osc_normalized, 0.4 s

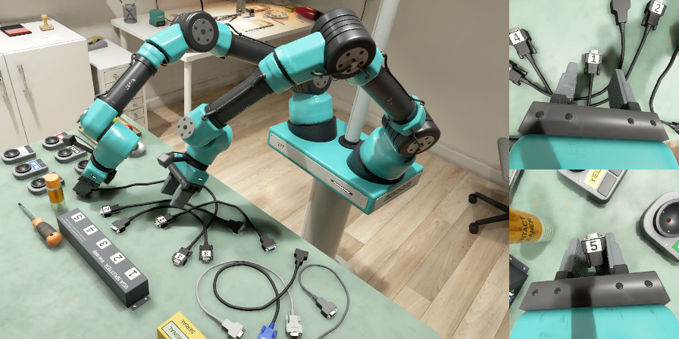R 819 -271 23, 47 -38 -80, -63 -78 0, 33. L 675 -31 83, 57 -6 -82, -10 -99 0, 47. Camera 1076 669 765, -56 -58 -59, -76 64 10

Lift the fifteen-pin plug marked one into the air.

[0.000, -0.001, 0.000, 0.000, 0.000, -0.001, 1.00, 0.032, -0.016, -0.070, 0.006, 0.013, 0.029, -0.01]
